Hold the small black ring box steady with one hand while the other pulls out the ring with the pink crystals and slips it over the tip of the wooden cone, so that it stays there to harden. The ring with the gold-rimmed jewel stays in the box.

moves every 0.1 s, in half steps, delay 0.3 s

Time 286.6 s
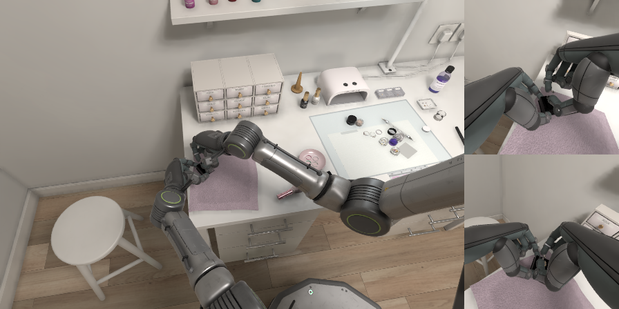C556 R474689368478597488441496580005t522540628i521571630m508554573r488552565l473550559e577650313 L472697366554571546564501423020t518470648i517418649m508446574r488449567l474450560e502631254

hold
R511494505502500498500
R526488512505498497500
R551480528507496495500
R575472541510494494500 Lt501473492
R596464556512492490500
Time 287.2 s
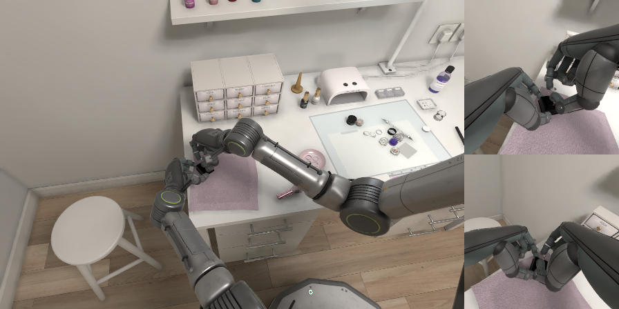C556 R475687368479597489440496580005t522539628i521571630m508554574r488552566l474550560e578651313 L472697366554571546564501423020t518470648i517418649m508446574r488449567l474450560e502631254

R609464561515490487500t501511495i502489495m500499501r500499500
R614464566518488484500t501514493i503487493l501499500
R617470565523486480500t501516492i503485492
R618472567526484477500t501518491i503483490
R619478565528482475500t502520489i503481488
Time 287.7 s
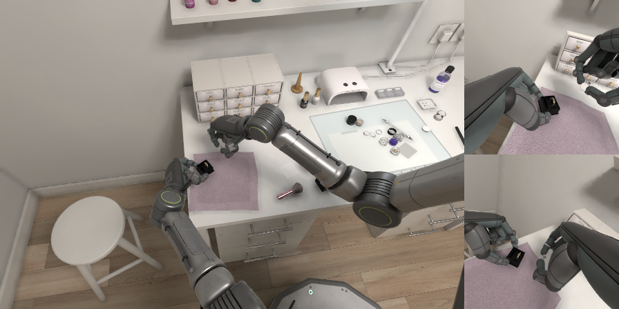C556 R494681380486599497436493576005t522540628i522571630m508553574r488551566l474550560e591653321 L472697366554571546564501423020t517470648i517418649m508446574r488449567l474450560e502631254

R619480565530480474500t503522487i503479486
R619482565530480474500t504520489i501480488
R619482565531480472500t503518490i502482489
R619482565530482474500t501514493i502486493m500501498r500501499l500501499
R619484565530482474500t501510495i502490495
